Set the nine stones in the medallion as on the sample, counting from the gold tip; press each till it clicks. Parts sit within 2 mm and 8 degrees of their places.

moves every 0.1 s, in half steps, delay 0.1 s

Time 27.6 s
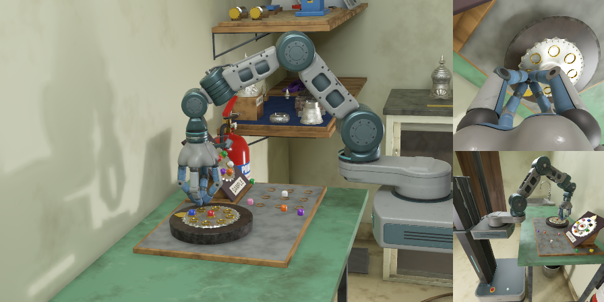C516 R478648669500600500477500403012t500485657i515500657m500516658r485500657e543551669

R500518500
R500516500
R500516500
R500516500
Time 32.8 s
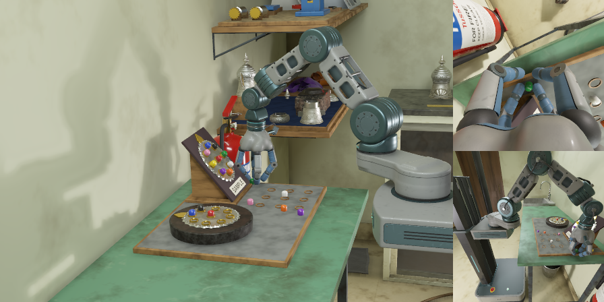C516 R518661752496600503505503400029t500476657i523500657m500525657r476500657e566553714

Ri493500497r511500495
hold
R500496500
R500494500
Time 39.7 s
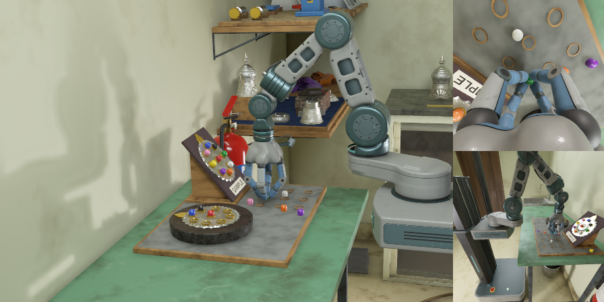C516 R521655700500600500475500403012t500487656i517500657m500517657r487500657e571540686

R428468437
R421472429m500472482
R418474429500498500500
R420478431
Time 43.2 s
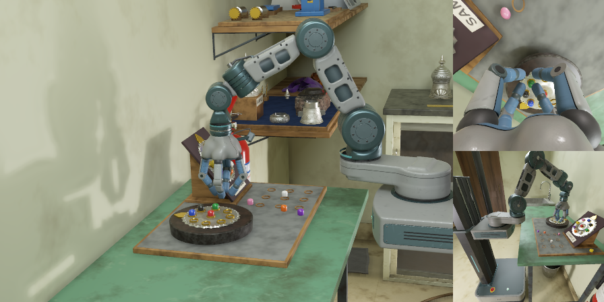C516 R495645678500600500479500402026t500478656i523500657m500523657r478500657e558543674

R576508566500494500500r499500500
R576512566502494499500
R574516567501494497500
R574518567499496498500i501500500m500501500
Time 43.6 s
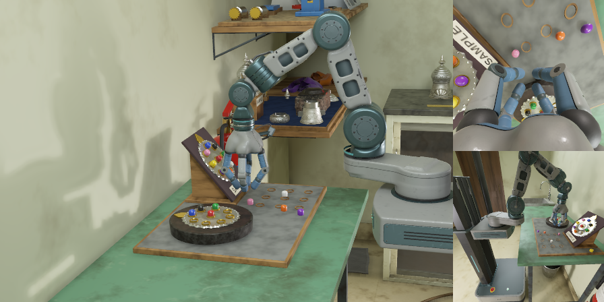C516 R513646694500600500484500401027t500477657i523500658m500523657r477500657e572540683

R574518567500496500500
R576518566500494500500
R573520562502494499500
R562520555502496499500
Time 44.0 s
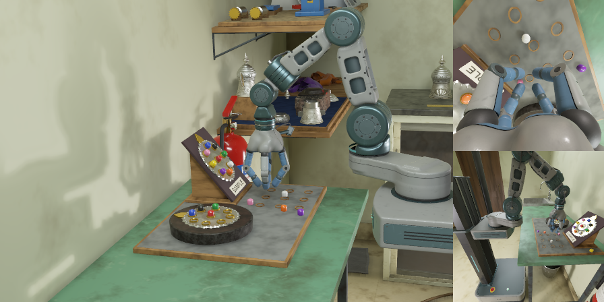C516 R528650708500600500488499401028t500477657i524500658m500524657r477500657e581539689

R550518544
R533516529500498500500
R519514519500498500500
R510508508
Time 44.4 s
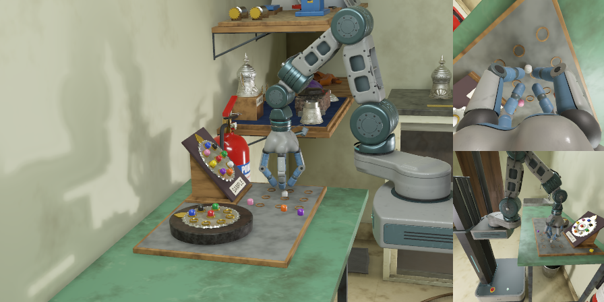C516 R538654716500600500490500400028t500477657i524500658m500524657r477500657e584539693

hold
hold
hold
R497516499
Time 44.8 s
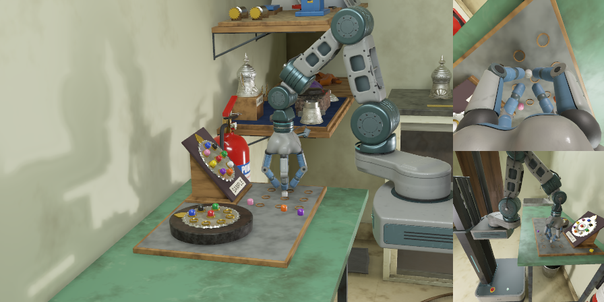C516 R538655717500600500490500400028t500477657i524500658m500524657r477500657e584539693

R500530500
R500532500
R500524500
R500512500
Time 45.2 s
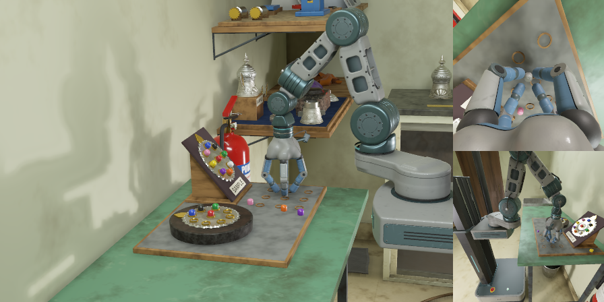C516 R538660717500600500490500400028t500477657i524500658m500524657r477500657e581540695

R500504500
hold
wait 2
R500500500500502500500t500504500i495500500m500496500r504500500
R500500500500506500500
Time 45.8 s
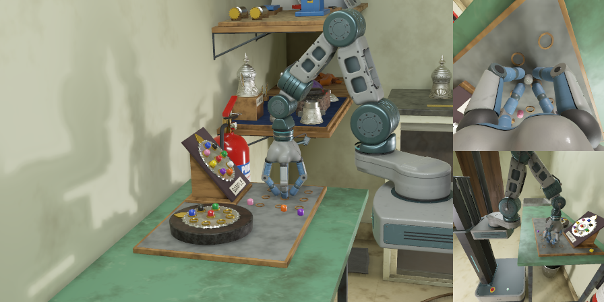C516 R538661717500600500490500400028t500477657i524500658m500524657r477500657e579540695

Rt500504500i495500500r504500500
Rt500504500i494500499m500496500r504500500
Rt500504500i495500499m500496500r504500500
R499498498t500505500i495500500m500496500r504500500
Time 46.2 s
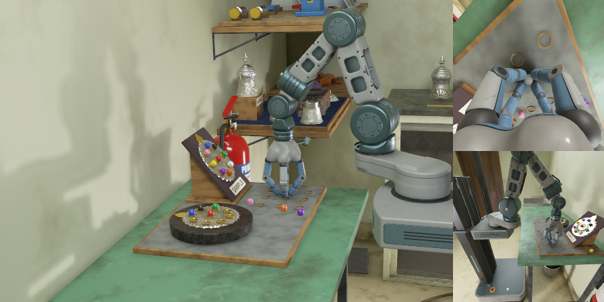C516 R538661717500600500488500401018t500482657i517500657m500519657r482500657e579540695

R495488496t500499500i501500500m500496500r499500500
R490478488t500504498i494500497m500495497r506500497
R476470470500502500500t500511494i483500490m500484491r517500491
R460466452t500518490i473500483m500475484r527500484
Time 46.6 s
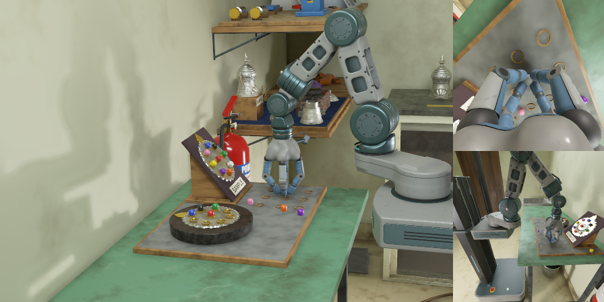C516 R537659716500600500488500401015t500483658i517500658m500517658r482500657e580540694

R443468434500504500500t500519489i472500482m500473483r528500482
R435470421500504500500
R429474412500504500500
R426478412500504500500
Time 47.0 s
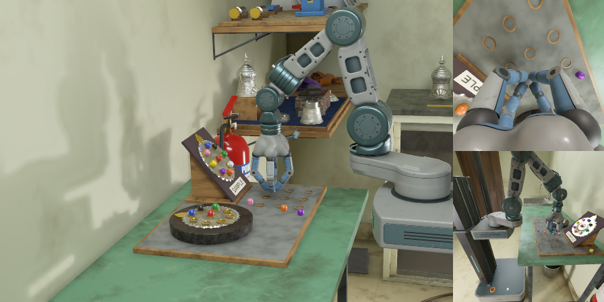C516 R527652703500600500485500401012t500485656i515500656m500516656r484500657e578539686

R426480412499506498500t500517490
R428482413499506498500
R428484413498504501500
R429486415498504501500
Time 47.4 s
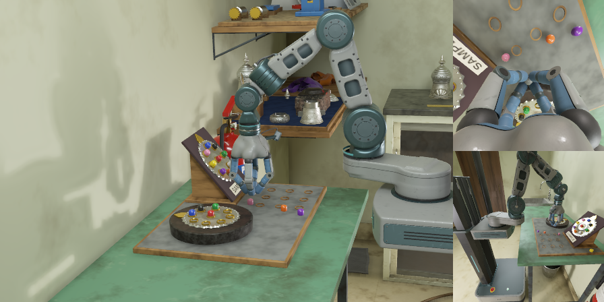C516 R510647682501600500481500402012t500485656i515500656m500516656r484500657e566540675

R437490424500504500500
R448496438500504500500
R466502458
R480506477
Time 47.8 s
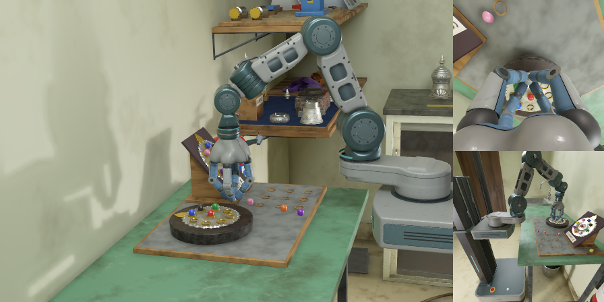C516 R497646667501600500478500402012t500485656i515500656m500516656r484500657e557543668

R491506489
hold
R500500500499500503500
hold
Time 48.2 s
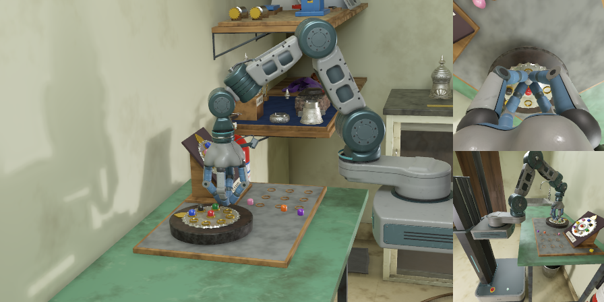C516 R495647665501600500478500402012t500485656i515500656m500516656r484500657e556543668

hold
hold
R501510502
R502520503
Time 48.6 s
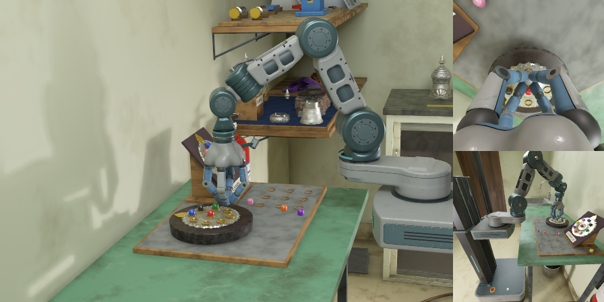C516 R495647665500600500478500402012t500485656i515500656m500516656r484500657e556543668

R501522502
R500518500
R500516500
R500516500
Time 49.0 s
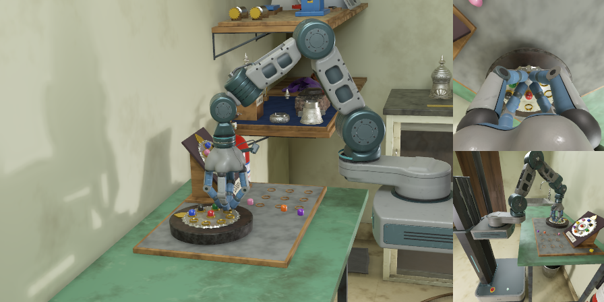C516 R496651665500600500478500402012t500485656i515500656m500516656r484500657e555544668

R500516500
R500518500
R500518500
hold
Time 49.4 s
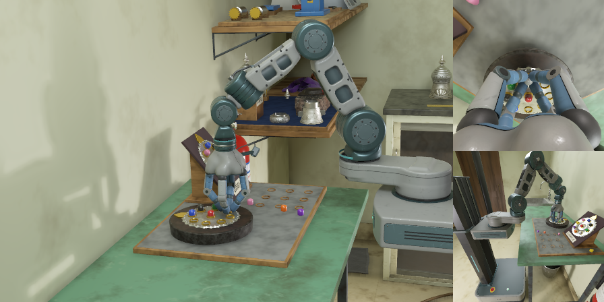C516 R496652665499600500478500402012t500485656i515500656m500516656r484500656e554544668

hold
R501502502t500509495i486500492m500486492r514500492
R501490502t500500501i500500501m500500501r499500500
R505480504501502497500t500498500i502500500m500502500r498500500
R513472509t500496500i504500500m500504500r496500500
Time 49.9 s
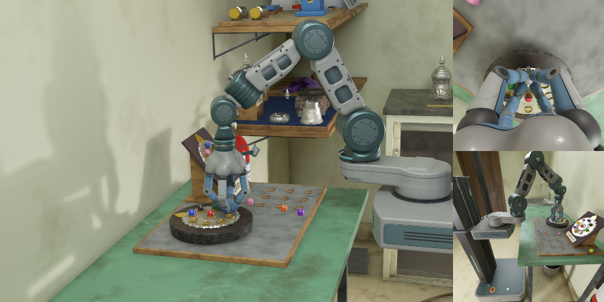C516 R496652665500600500478500402015t500484657i516500657m500517657r482500657e555544668

R530474517500502500500t500495499i505500499m500504499r496500500
R548484526500504500500t500495500i505500500m500504500
R566494536500506500500t500496501i504500501m500503501r497500501
R578502543500508500500i503500501m500502501
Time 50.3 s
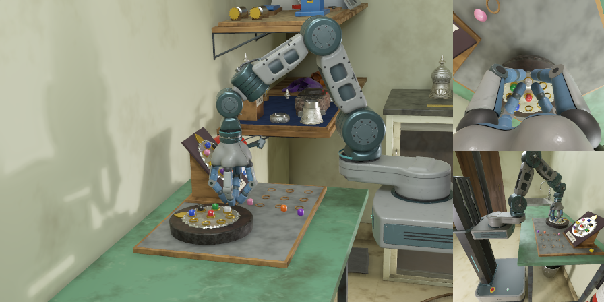C516 R503647669500600500475500403023t500479656i520500656m500521657r479500657e564540671

R583510544500508500500t500498501m500502501
R583516544499508498500i502500500r499500500
R581518545499508498500r499500500
R578520543502508499500i501500500
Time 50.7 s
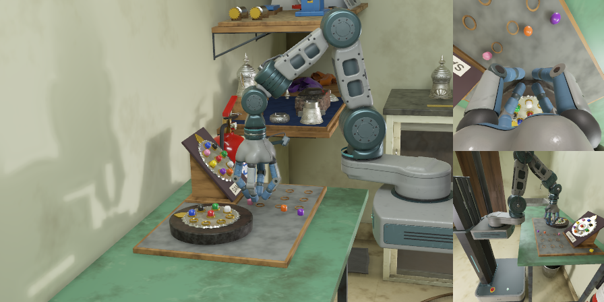C516 R520649678500600500470499405027t500477657i523500657m500523657r477500657e577538676

R569520537502506499500r499500500
R554518529499504498500e531498525
R536516519499504498500e519500526
R522514512e506500517
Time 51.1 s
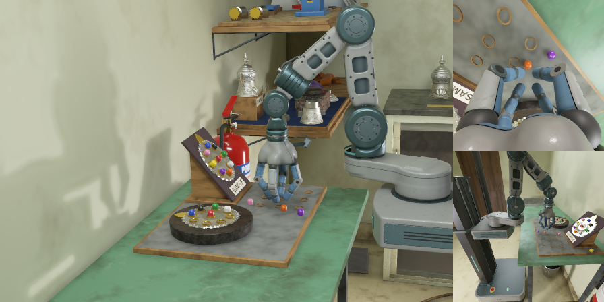C516 R533653686500600500466500406027t500477657i523500657m500523658r477500657e584537681

R509508503
hold
hold
R500516500
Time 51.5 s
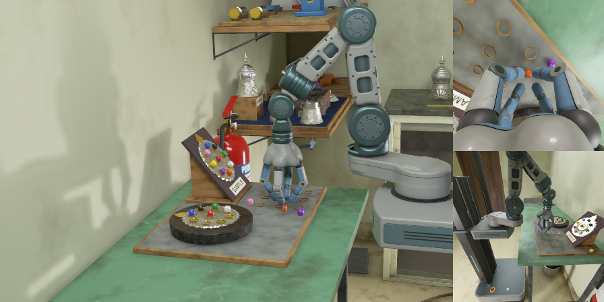C516 R535655687500600500465500406027t500477657i523500657m500523658r476500657e584537682

R500530500e474506512
R500532500e474508515
R501524502e480506510
R500514500e489504505
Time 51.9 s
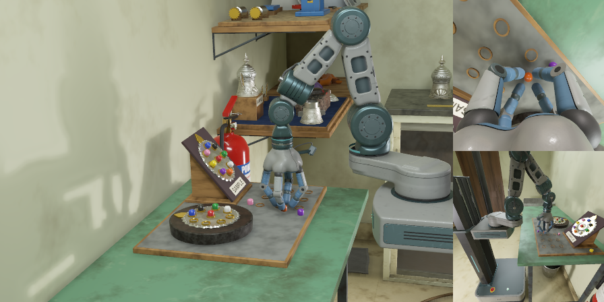C516 R535660687500600500465500406027t500477657i523500657m500523658r476500657e580538683

hold
hold
hold
hold
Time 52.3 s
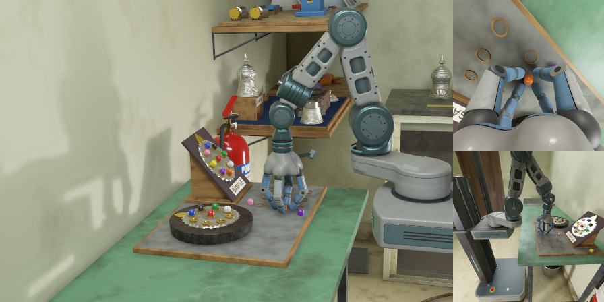C516 R535661687500600500465500406027t500477657i523500657m500523658r476500657e579539684

R500500500500496500500t500505500i496500500m500495500r505500500
R500500500500494500500
Rt500505500i496500500m500495500r505500500
Rt500505500i496500500m500495500r505500500
